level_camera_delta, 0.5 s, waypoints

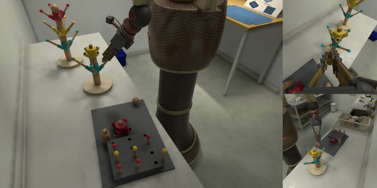R -161 449 791, -57 77 30, 39 -7 92, 10. Base. Camera 697, 0 65 76, 100 1 0

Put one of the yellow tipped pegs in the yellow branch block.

R482474536512501502490 B500500500
